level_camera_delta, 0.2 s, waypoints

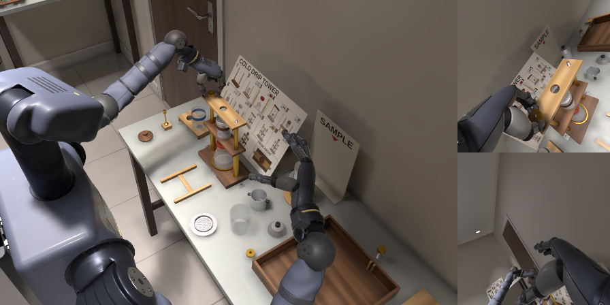R 90 681 628, -70 5 71, 63 -43 65, 96, tips 15 -12 123, 21 106 124, 4 106 125, -13 107 122, -28 104 102. L -61 946 1173, 0 100 0, -100 0 -8, 19, tips 20 -29 124, 23 -64 125, 5 -62 124, -10 -40 61, -21 -39 55. Base. Camera 1251, 0 73 68, 100 0 0

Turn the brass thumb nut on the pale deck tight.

R501500500 L501500500500515499486t496470488i499514495m500510495r500499497l500500498 B500500500
